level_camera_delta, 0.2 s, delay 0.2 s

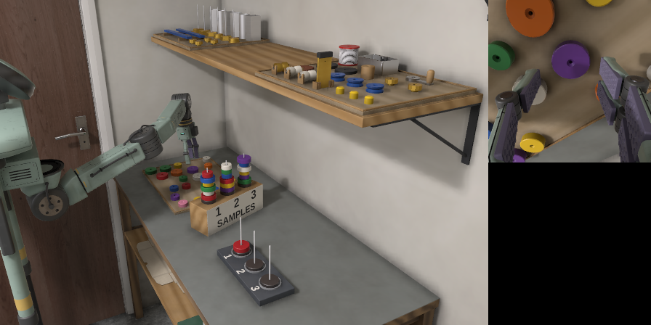R -241 747 1816, 10 99 -3, 26 0 96, 61. Base. Camera 822, -1 39 92, 100 2 0

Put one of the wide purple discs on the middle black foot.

R502528502 B500500500
